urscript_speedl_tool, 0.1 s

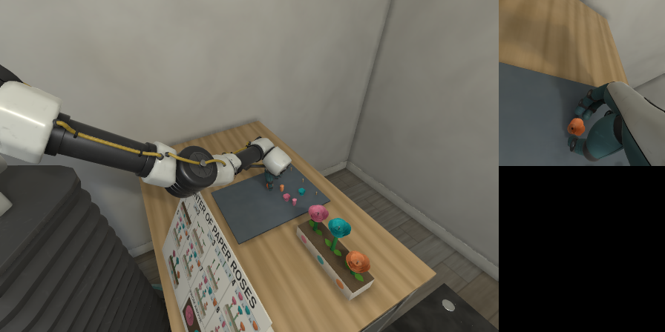R 51 662 690, 0 100 0, 0 0 100, 33, tips 15 24 124, 24 71 125, 6 71 125, -10 40 66, -21 39 59. Base. Camera 697, -3 63 77, 100 5 0

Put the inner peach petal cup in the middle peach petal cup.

speedl(in_tool([0.000, -0.002, 0.006, 0.00, 0.00, 0.00]), a=5)
rq_move(166)
set_thumb([0.000, 0.000, 0.000])
set_index([0.000, 0.000, 0.000])
set_middle([0.000, 0.000, 0.000])
set_ring([0.000, 0.000, 0.000])
set_little([0.000, 0.000, 0.000])
set_base([0.000, 0.000, 0.00])
